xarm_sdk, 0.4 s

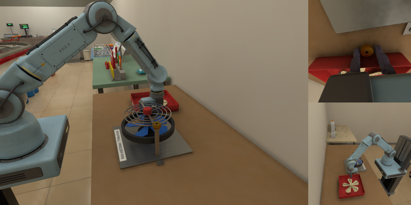R 607 118 18, 1 0 -100, -100 -5 -1, 33. Base. Camera 356 -621 429, 28 87 -41, 95 -31 -2
arm.set_servo_cartesian([607.1, 118.2, 17.6, -179.7, 0.3, -87.1])
arm.set_gripper_position(393)
base.move(0.0, 0.0, 0.0)

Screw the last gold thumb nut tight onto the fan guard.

arm.set_servo_cartesian([604.9, 118.1, 16.6, -179.6, 0.2, -87.0])
arm.set_gripper_position(191)
base.move(0.0, -0.1, 0.0)
